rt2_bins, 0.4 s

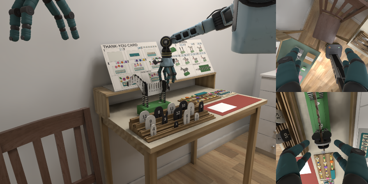R 479 -452 185, 0 -1 -100, 79 -61 1, 61, tips 19 -39 131, 19 38 131, -19 39 131, -19 -39 131. L 498 319 447, 0 0 -100, 0 -100 0, 112, tips 19 66 131, 19 -66 131, -19 -66 131, -19 66 131. Base. Camera 107 634 427, 45 -85 -26, -89 -45 -4

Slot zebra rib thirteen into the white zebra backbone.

0 107 180 140 128 127 26 114 128 128 128 128 128 128 128 128 128 128 128 128 128 128 128 128 128 128 0 128 128 128 128 128 128 128 128 128 128 128 128 128 128 128
